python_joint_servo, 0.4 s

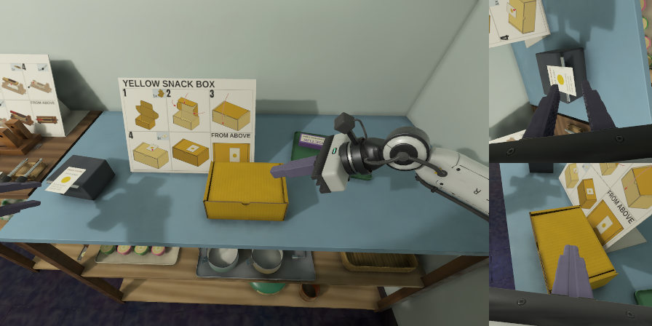R joints 53 50 -61 108 -96 47 -20, 509 -57 163, 31 72 -62, 92 -40 0, 0. L joints 112 111 -127 104 -84 31 -113, 443 545 120, 73 -11 -67, -66 8 -74, 36. Torso joints 390. Base. Head 3 46. Camera 150 4 560, 70 4 -72, 5 -100 0
right.servo_j([0.930, 0.864, -1.057, 1.894, -1.672, 0.822, -0.358])
right.gripper.move(0.000)
left.servo_j([1.959, 1.943, -2.213, 1.811, -1.465, 0.533, -1.969])
left.gripper.move(0.036)
torso.move(0.390)
base.move(0.000, 0.000, 0.000)
head.move(0.052, 0.801)

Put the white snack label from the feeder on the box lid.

right.servo_j([0.932, 0.864, -1.057, 1.894, -1.672, 0.825, -0.355])
left.servo_j([1.951, 1.942, -2.204, 1.804, -1.468, 0.534, -1.971])
torso.move(0.389)
head.move(0.051, 0.800)
